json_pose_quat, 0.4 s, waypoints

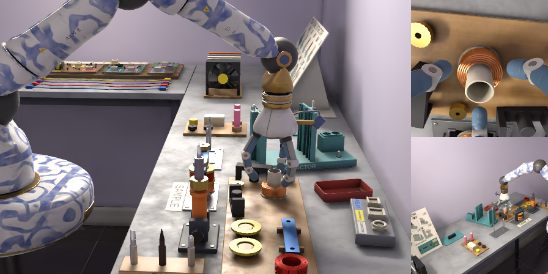R 589 171 58, -1 0 -100, -35 -94 1, 63, tips 0 -40 147, 35 20 147, -34 20 147. Camera 607 -996 525, -13 94 -31, 99 14 0
{"arm": {"position": [0.589, 0.171, 0.058], "rotation": [0.002, 0.984, -0.180, -0.006], "gripper": 0.063, "thumb": [0.000, -0.040, 0.147], "index": [0.035, 0.020, 0.147], "middle": [-0.034, 0.020, 0.147]}}

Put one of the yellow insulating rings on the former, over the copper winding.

{"arm": {"position": [0.575, 0.113, 0.109], "rotation": [-0.009, 0.997, -0.064, 0.045], "gripper": 0.066, "thumb": [0.000, -0.041, 0.147], "middle": [-0.036, 0.021, 0.147]}}
